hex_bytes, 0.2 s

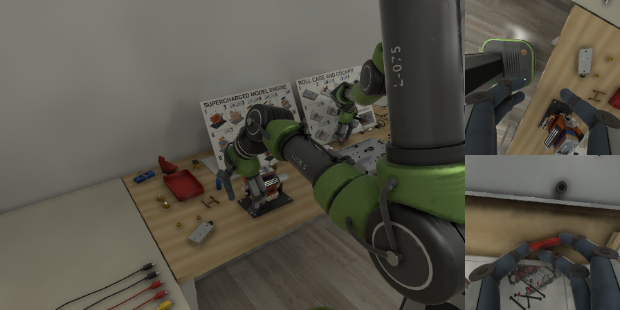R 474 625 1210, 0 100 0, -74 0 -67, 26, tips 0 -27 144, 12 32 147, -12 0 142. L 11 469 595, 0 100 0, -76 0 65, 51, tips 0 35 145, 12 -33 147, -12 -34 147. Base. Camera 1421, -1 50 87, 100 3 0

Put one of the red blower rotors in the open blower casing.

7FE803716800800800EBF8008008008007E77FD800800800800800800800800800996800800800800800800800800800800800800
